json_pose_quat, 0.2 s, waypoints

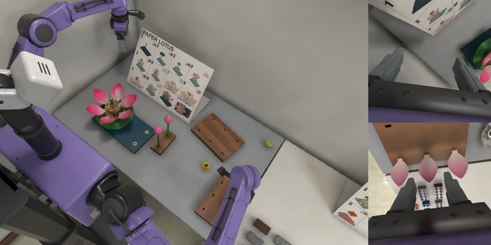R 356 -523 128, 1 -14 -99, 100 3 0, 53. L 619 275 258, 0 0 -100, -80 -59 0, 94. Base. Camera -4 -458 1085, 46 26 -85, 59 -80 7
{"right": {"position": [0.356, -0.523, 0.128], "rotation": [0.052, 0.695, 0.715, -0.050], "gripper": 0.053}, "left": {"position": [0.619, 0.275, 0.258], "rotation": [0.001, 0.893, -0.451, -0.002], "gripper": 0.094}, "base": [0.000, 0.000, 0.000]}

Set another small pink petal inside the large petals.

{"right": {"position": [0.354, -0.540, 0.115], "rotation": [0.055, 0.707, 0.703, -0.055]}, "left": {"position": [0.620, 0.276, 0.258]}}
